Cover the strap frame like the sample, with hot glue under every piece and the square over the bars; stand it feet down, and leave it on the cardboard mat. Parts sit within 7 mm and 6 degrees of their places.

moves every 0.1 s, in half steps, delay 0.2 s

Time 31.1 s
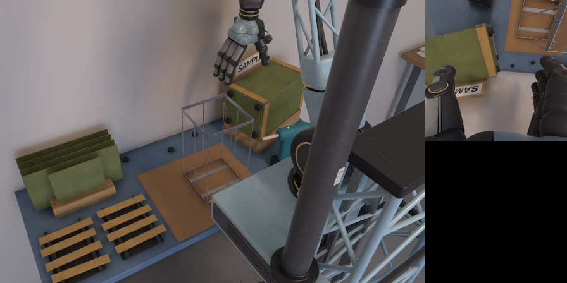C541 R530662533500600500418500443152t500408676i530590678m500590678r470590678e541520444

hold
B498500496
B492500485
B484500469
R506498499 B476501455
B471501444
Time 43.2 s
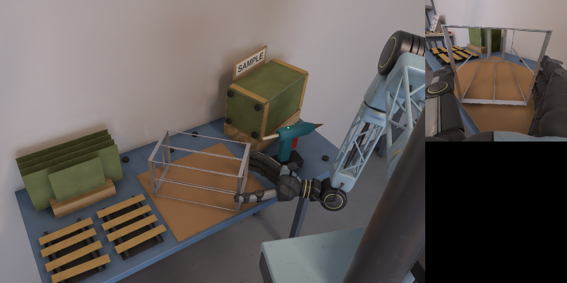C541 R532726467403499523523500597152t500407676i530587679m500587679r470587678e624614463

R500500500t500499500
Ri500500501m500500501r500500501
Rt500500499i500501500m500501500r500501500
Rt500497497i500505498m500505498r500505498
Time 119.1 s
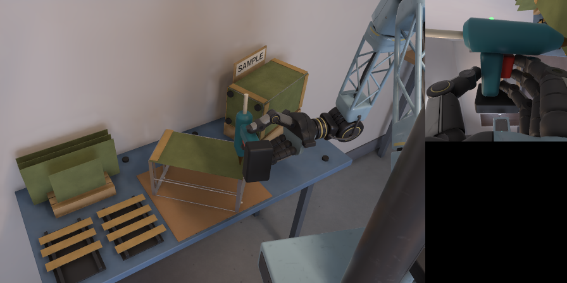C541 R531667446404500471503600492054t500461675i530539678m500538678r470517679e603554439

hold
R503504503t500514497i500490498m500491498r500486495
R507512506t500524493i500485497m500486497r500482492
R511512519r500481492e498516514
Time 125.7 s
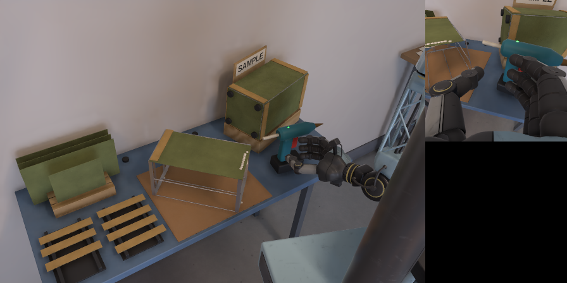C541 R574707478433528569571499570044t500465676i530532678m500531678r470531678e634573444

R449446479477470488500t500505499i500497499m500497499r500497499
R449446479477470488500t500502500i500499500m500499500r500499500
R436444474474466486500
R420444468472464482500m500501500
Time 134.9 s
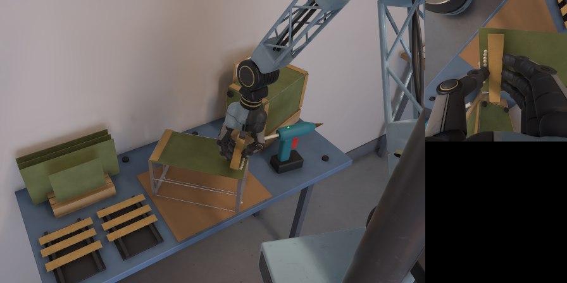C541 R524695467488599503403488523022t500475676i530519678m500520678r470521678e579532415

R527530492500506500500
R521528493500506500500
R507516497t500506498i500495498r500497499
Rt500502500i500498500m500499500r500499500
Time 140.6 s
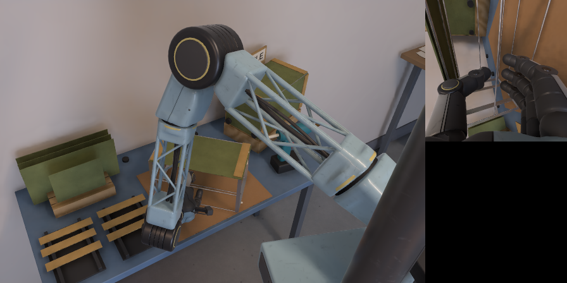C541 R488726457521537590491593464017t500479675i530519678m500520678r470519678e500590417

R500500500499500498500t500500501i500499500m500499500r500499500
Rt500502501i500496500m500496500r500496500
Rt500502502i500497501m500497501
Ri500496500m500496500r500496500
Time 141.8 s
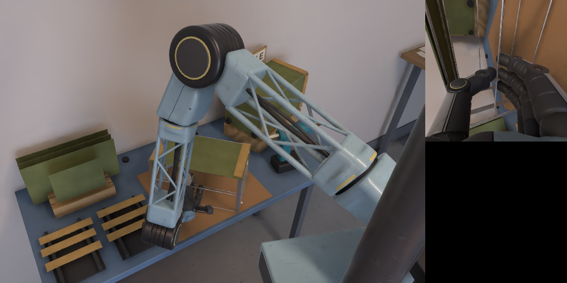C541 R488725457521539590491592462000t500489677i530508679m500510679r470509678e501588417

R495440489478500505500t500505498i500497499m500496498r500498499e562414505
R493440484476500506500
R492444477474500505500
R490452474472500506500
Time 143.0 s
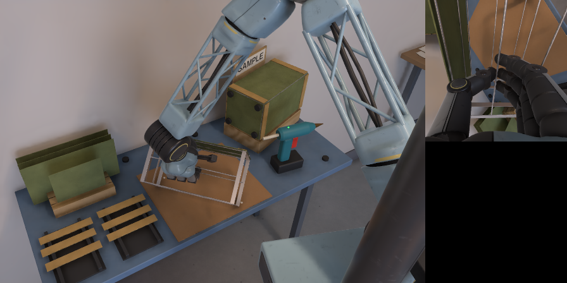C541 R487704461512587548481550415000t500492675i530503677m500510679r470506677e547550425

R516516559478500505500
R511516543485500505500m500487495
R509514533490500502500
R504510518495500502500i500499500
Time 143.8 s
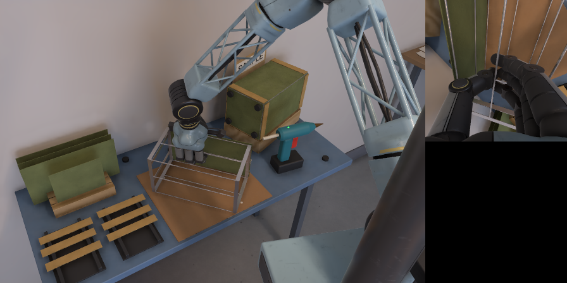C541 R491708476507595530478531407000t500494675i530499675m500511679r470501675e561556437

Rt500484501i500516502m500509500r500514502
Rt500489501
Rm500503500
hold
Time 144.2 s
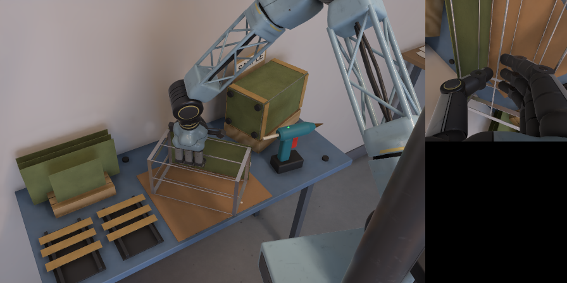C541 R491708476507595530478531407016t500480675i530517678m500519678r470517678e561556437

R499496498t500498500i500503500m500502500r500503500
R499478494t500497500i500503500m500503500r500503500
R498454486t500498500m500501500
R496428477t500496500i500505500m500504499r500505500e524458470
R496420476t500493500i500508500m500507500r500508500
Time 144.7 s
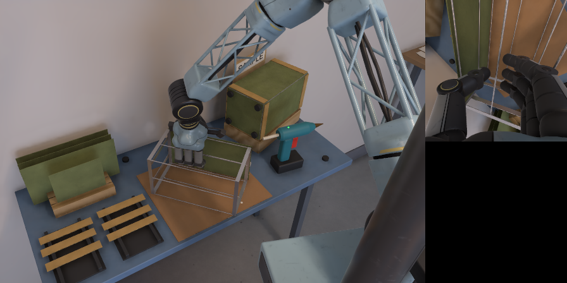C541 R490705475507595530478531407023t500476675i530522678m500522678r470521678e563553434

R495446485t500492500i500508500m500508500r500508500
hold
R500502500499500498500
hold
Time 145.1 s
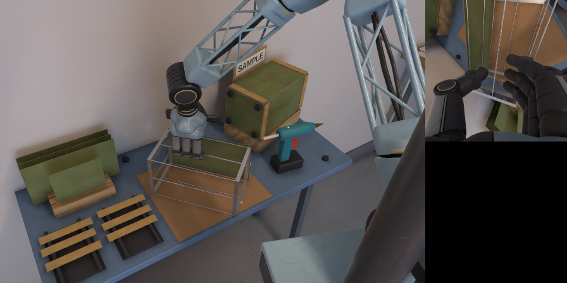C541 R490692471507595530478531407034t500470676i530528678m500528678r470528678e566546429

R504494498499502498500t500498500i500502500m500502500r500502500
R517472494497520484500t500495500i500505500m500505500r500505500
R535446486492538468500t500492500i500508500m500508500r500508500
R555424475484548465500t500489500i500510500m500510500r500511500
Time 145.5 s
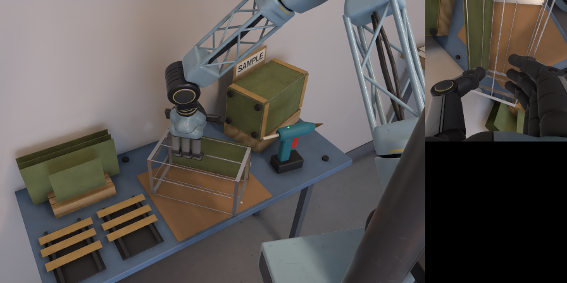C541 R490691470510595529477531408042t500467676i530531678m500531678r470531678e565546429

R575414471478552470500t500489500i500510500m500510500r500511500
R590410470470554478500e541484494
R597412472465554481500r500504500
R598416473458556486500i500502500
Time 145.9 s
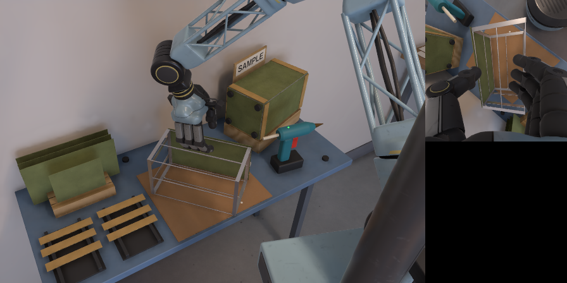C541 R504675465537592509452527416063t500456676i530542678m500542678r470543678e568542425

R597422476456560489500
R596432483453560493500
R591444487453560497500
R583456493452560500500
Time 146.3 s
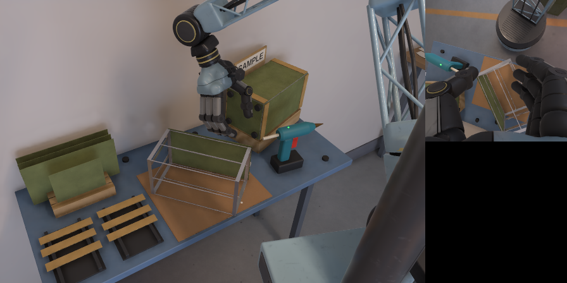C541 R525657458539586466423510437068t500453676i530545678m500544678r470545678e582540425

R579464495452560502500
R574476499453560504500
R569488502452560506500e589540532
R564498506455560507500e593544530
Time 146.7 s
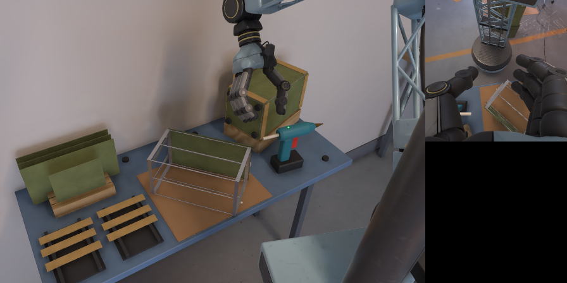C541 R540649456519571432405495469068t500453676i530545678m500544678r470545678e594542429

R560508510455562507500e591544522
R554516508458564508500
R549524511460564509500
R545532513462564508500
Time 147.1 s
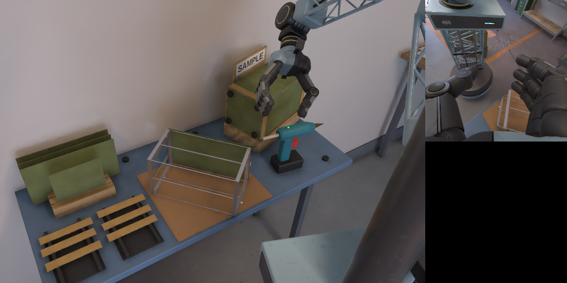C541 R552647457480545413402488516068t500453676i530545678m500544678r470545678e613550434

R542540514464564508500
R538546516468566506500
R533552516469568505500
R529560515473568503500
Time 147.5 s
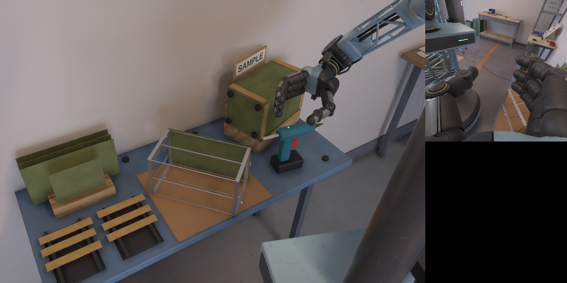C541 R562654460434516427425495566068t500453676i530545678m500544678r470545678e636561434

R527568516475568503500
R523574518478570499500
R522580519479572496500
R519584518481572493500
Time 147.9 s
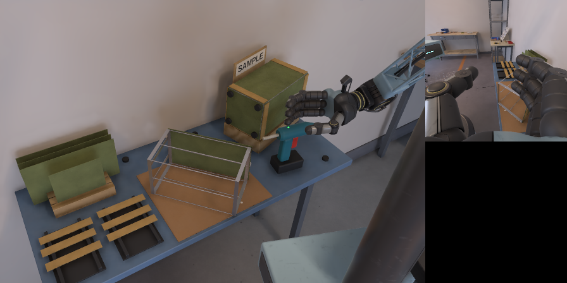C541 R568667465406502466467510594068t500453676i530545678m500544678r470545678e653568430

R519588518485572491500e560532473
R519588518486568489500
R516586517489564485500
R515580513493560484500
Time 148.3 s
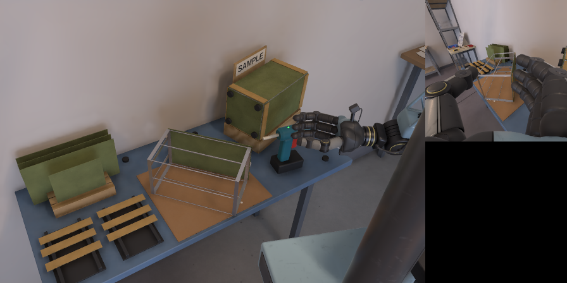C541 R571683470401503512512522597068t500453676i530545678m500544678r470545678e664573425

R513574509495554485500e566566472
R513570509497550484500e581588461
R514564511502548484500e567594474
R513560509507546481500e536594501
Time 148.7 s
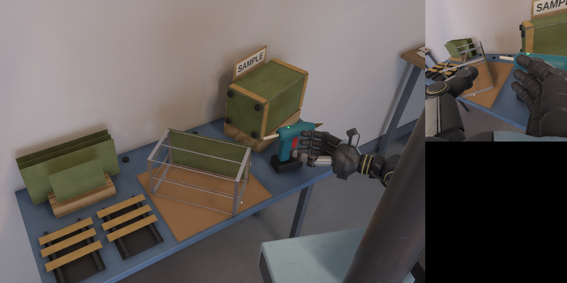C541 R575701475416513553554525580068t500453676i530545678m500544678r470545678e677585421

R509560511511546482500e510598531
R508550514517544484500e480602557
R505538515525542487500e455606580
R500532515527538488500e440600586
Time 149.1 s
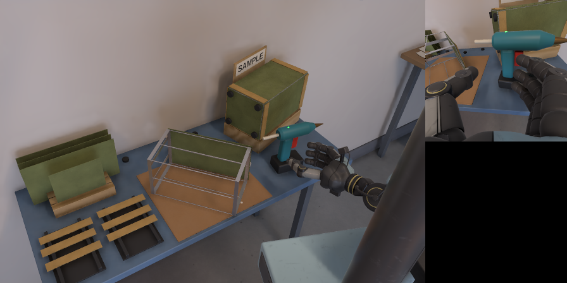C541 R580716478444518581583513554068t500453676i530545678m500545678r470545678e685611423

R498520510518524492500e455572556
R497506503507510497500e481530522
hold
hold
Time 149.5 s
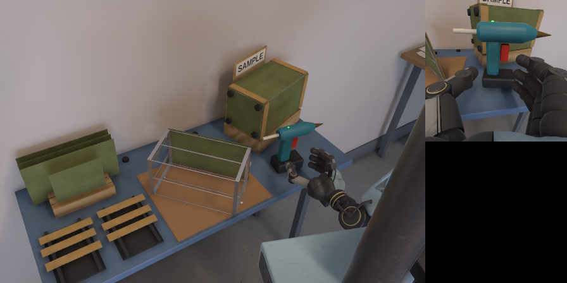C541 R581721481463509593593500537068t500453676i530545678m500545678r470545678e677625434

hold
hold
R497498499
hold
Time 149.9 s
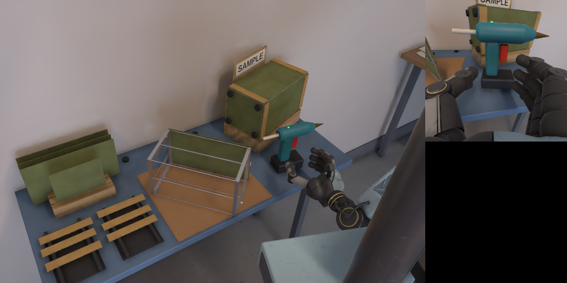C541 R581721481464509593593500536068t500453676i530545678m500545678r470545678e677626435

hold
hold
R489502529
R481504559
R476506572
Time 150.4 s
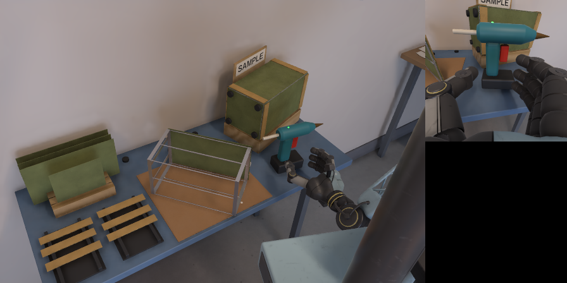C541 R580721481464509593593500536068t500453676i530545678m500545678r470545678e677625435

R477506565e475496522
R478504554e481498517
R483504541e486498513
R490502526
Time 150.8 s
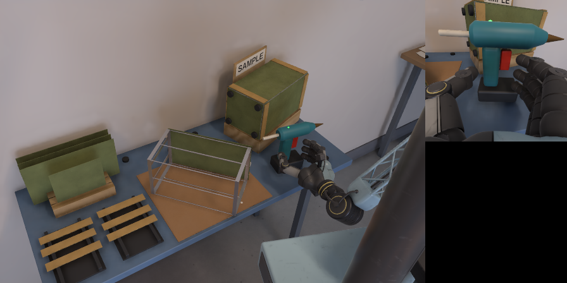C541 R575722496464508593593500536068t500453676i530545678m500544678r470545678e670625441

R495500513
hold
R501500502
Rt500502500i500498500m500498500r500498500
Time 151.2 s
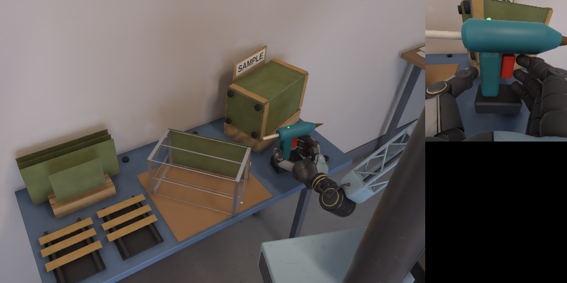C541 R573722501464508593593500536068t500453676i530545678m500545678r470545678e668625442

R500500500t500505500i500495500m500495500r500495500
Rm500495500
Rt500505500i500495500m500495500r500495500
Rt500505500i500495500m500495500r500495500
Rt500501500i500499500m500500499r500495500
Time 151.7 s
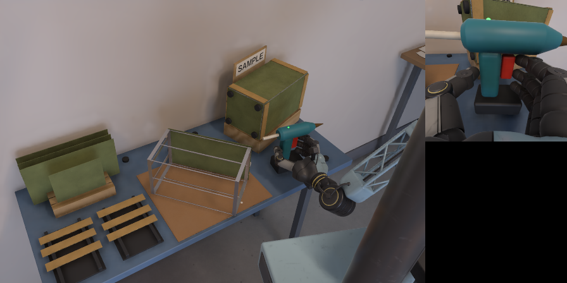C541 R573722501464509593593500536061t500456676i530541678m500541678r470541678e668625442

Rt500499500r500495500
Rr500495500
Rr500495500
Rr500495500
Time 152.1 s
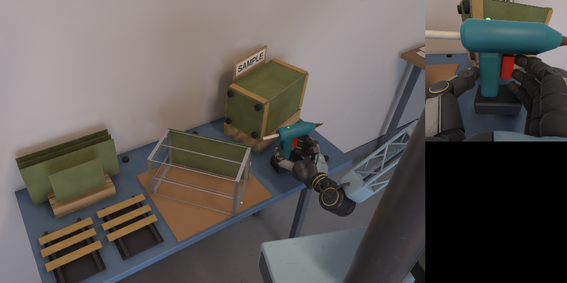C541 R573722501464509593593500536061t500457676i530541678m500541678r470535678e668625442

Rm500500501r500495500
Rr500495500
Rr500495500
Rr500495500
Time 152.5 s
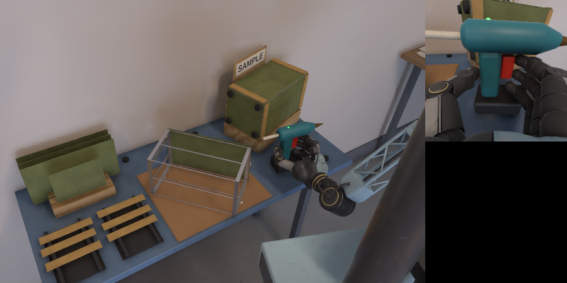C541 R573722501464509593593500536062t500457676i530541678m500541678r470530678e668625442

Rr500495500
Rr500495500
Rr500495500
Rr500495500
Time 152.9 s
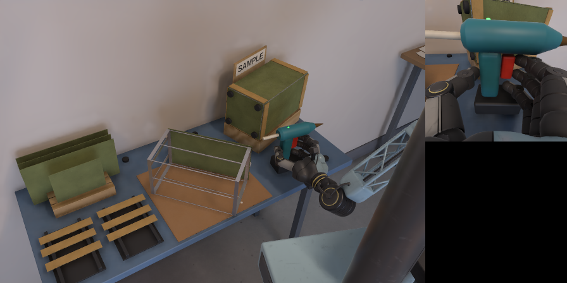C541 R573722501464509593593500536062t500457676i530541678m500541678r470524678e668625442

Rr500495500
Rr500495500
Rr500495500
Rr500495500
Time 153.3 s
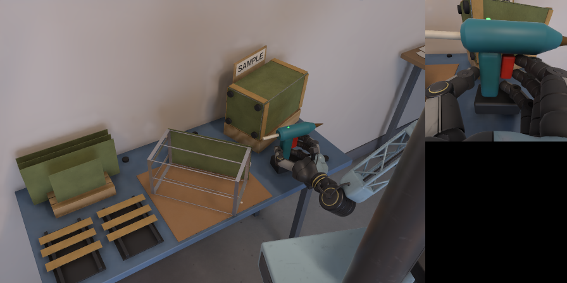C541 R573722501464509593593500536062t500457676i530541678m500541678r470518678e668625442

Rt500502500i500498500m500498500r500499500
Rt500506499i500496499m500496499r500498498
Rt500510499i500495499m500495499r500496498
Rt500510498i500494499m500495499r500495498
Rt500510498i500494499m500494499r500494498
Ri500494499r500493498
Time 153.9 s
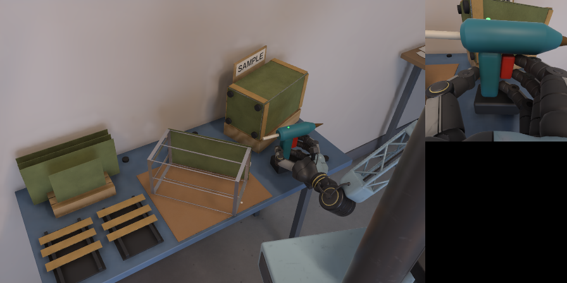C541 R573722501464509593593500536058t500459676i530539678m500540678r470516678e668625442

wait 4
R502500499
hold
hold
R502486499
R502470499502496499500
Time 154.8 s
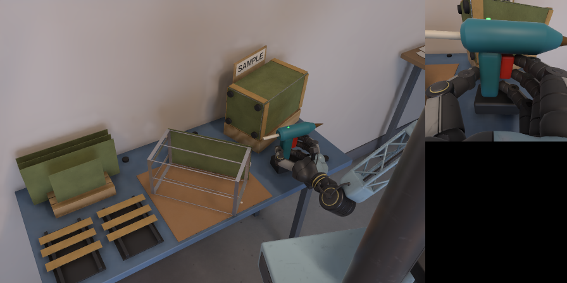C541 R573722501464509593593500536056t500459675i530538678m500538678r470516678e668625442

R502464499509478500500e479432507
R505466496514458502500e460420514
R508470494516446502500e475426503
R512470488513442501500e491440491
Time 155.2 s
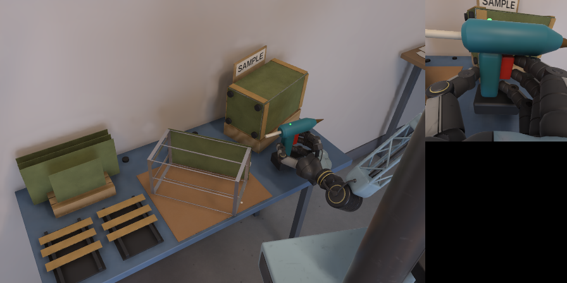C541 R574717501455505589589498546056t500459675i530538678m500538678r470515678e667617442

R515468480507440497500e492436486
R515464476502438495500e475426494
R515454471494438492500
R514444467486440489500
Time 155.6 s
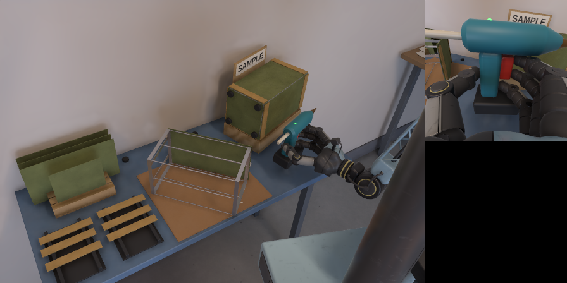C541 R575711497422500562562493578056t500459675i530538678m500538678r470515678e663603441

R505432467476444487500e445396485
R493418470467450484500e445390475
R479408477458458484500e428390476
R459402481451466485500e404394482
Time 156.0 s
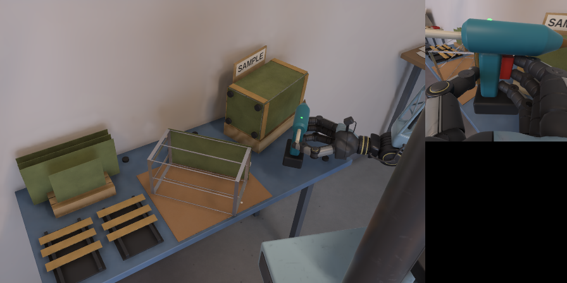C541 R577699489404513524525502597056t500459675i530538678m500538678r470515678e653583439

R436400489447474484500
R413402493443482486500
R397410496442488489500
R385424497443492491500
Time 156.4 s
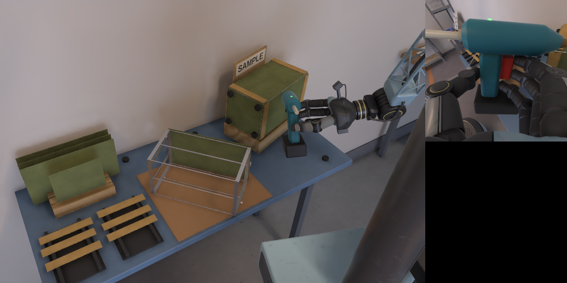C541 R564677485404528492505542591055t500459675i530538678m500538678r470515678e629556434

R377438499445498494500
R372452499448502497500
R369462498451504498500
R368474498454506501500e435506516
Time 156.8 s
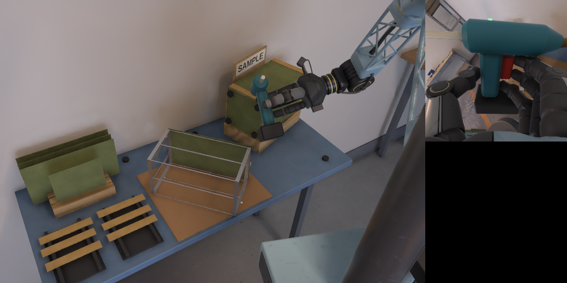C541 R538663484406527478506574566055t500460675i530538678m500538678r470516679e612549433

R367482497457508502500
R366492495460510503500
R365500493460512503500
R366510490460516505500
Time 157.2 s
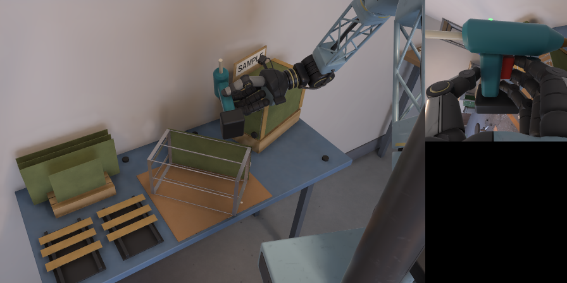C541 R509659483405519474508592538054t500460675i530538678m500538678r470517679e598552438

R370516489461518507500r500491497
R382522487464518508500e454542534
R398526489467520510500e460544533
R423530491470524511500
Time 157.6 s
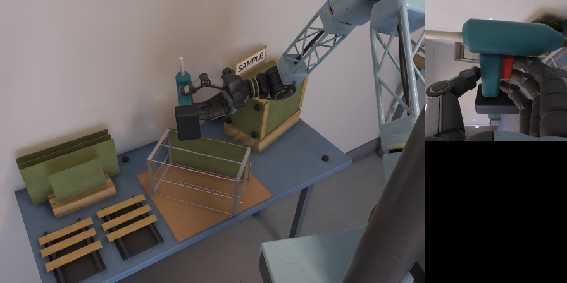C541 R480662481402509480507599510054t500461675i530538678m500538678r470517679e588560444

R451528494475522509500
R479516496486514504500
hold
hold
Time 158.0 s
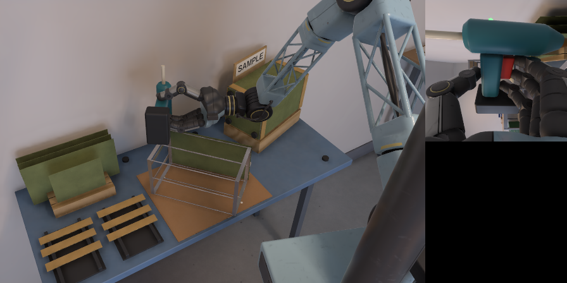C541 R468667480400500492501600492054t500461675i530538678m500538678r470517679e584567449

hold
hold
R503506503
R505512502t500514497i500491499m500492499r500487495
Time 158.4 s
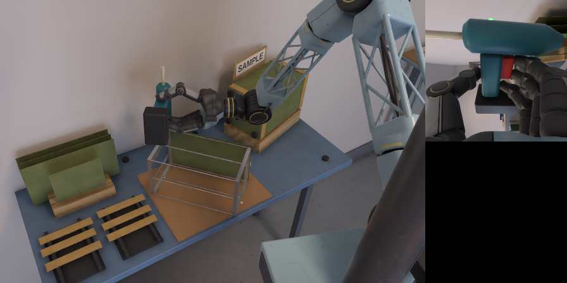C541 R468668480400501493501600492054t500461675i530538678m500538678r470517679e584567449

R497510484t500524494i500486498m500487498r500482493
R485500463t500525493i500485497m500486497r500481492
R477496449t500525493i500485497m500486497r500478491
R478498451m500489498r500476491
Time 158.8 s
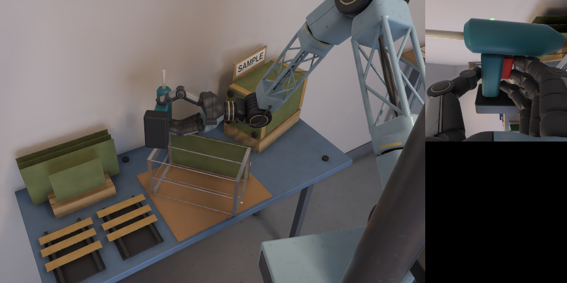C541 R468670478400500493501600492049t500463675i530536678m500535678r470518679e584569450

R479498453m500490498
R479496454r500476490
R487496471
R498498490
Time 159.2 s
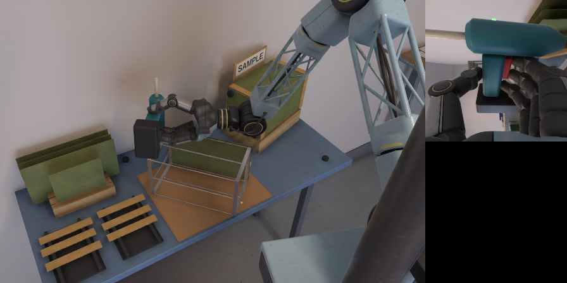C541 R463670467400501493501600492046t500464675i530534677m500533678r470518679e582567449

hold
hold
R500496500t500521494i500490498m500492498r500481493
R506492499t500515496i500493499m500495499r500483494
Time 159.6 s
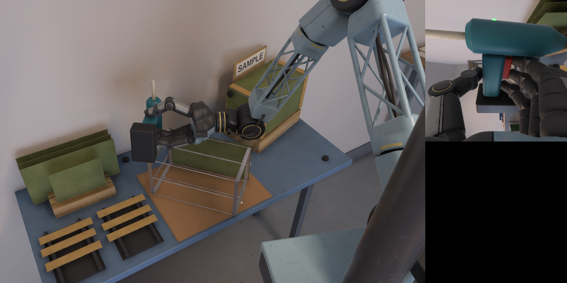C541 R462670465400501493501600492046t500464675i530534677m500533678r470518679e581567449

R531486490498496501500t500512497i500494499m500496499r500485494e513486490
R562482481498492501500t500510498i500495499m500497499r500486495e528476485
R591480474501490502500t500508498i500495499m500496499e545470482
R612482467501488502500t500507499m500496499r500487496
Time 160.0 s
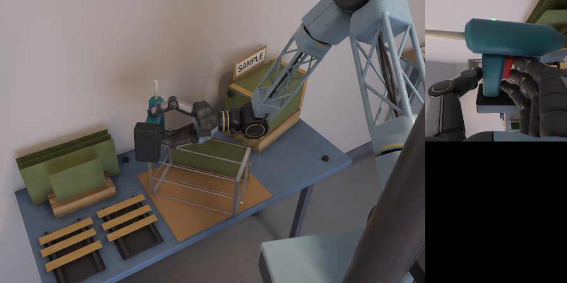C541 R466669463400500491501600491048t500464675i530536678m500536678r470519679e582565448

R626488463498488501500t500507499r500488496
R633492460498488501500t500506499i500494499r500487496
R637496458500488500500m500496499r500487495
R636500456501488502500i500495499
